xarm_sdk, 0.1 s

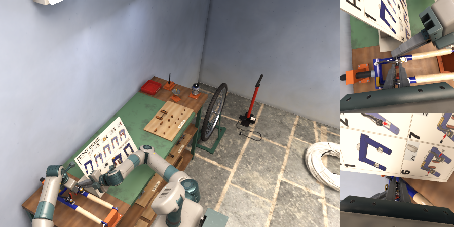R 660 -53 109, 80 22 -55, -56 -1 -83, 9. L 662 -1 127, 0 -31 -95, -100 -1 0, 11. Base. Camera -181 648 1568, 31 -69 -66, -89 -46 6
right.set_servo_cartesian([660.0, -53.4, 108.6, -123.8, 6.7, -79.4])
right.set_gripper_position(61)
left.set_servo_cartesian([662.3, -0.7, 126.6, 179.7, -17.9, -89.4])
left.set_gripper_position(75)
base.move(0.0, 0.0, 0.0)

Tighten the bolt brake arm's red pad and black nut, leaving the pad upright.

right.set_servo_cartesian([660.3, -54.1, 107.9, -136.6, 8.8, -81.1])
right.set_gripper_position(0)
left.set_servo_cartesian([662.2, -0.5, 126.0, 180.2, -17.8, -89.7])
left.set_gripper_position(0)
base.move(-0.3, 0.1, 0.0)
